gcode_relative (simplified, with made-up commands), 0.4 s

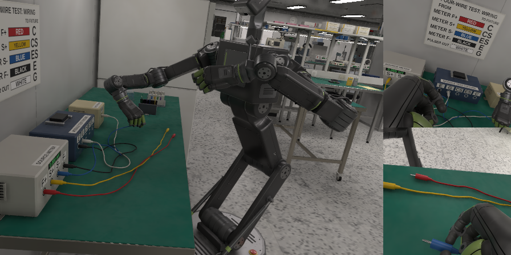R 442 -224 35, -22 -20 -96, -45 89 -8, 1, tips 18 35 106, 18 58 107, 6 45 64, -10 43 56, -22 42 51. L 420 204 334, -11 -81 -58, -98 19 -8, 14, tips 17 -27 107, 18 -67 108, 6 -44 74, -10 -40 66, -21 -39 60. Base. Camera 1054 1034 512, -57 -77 -31, -82 56 13

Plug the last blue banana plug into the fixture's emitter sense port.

T1 G91 G1 X25.4 Y19.6 Z6.2 A-2.7 B-5.9 C15.0 S0.0
T2 G91 G1 X0.0 Y0.0 Z0.0 A0.0 B0.0 C0.0 S13.9
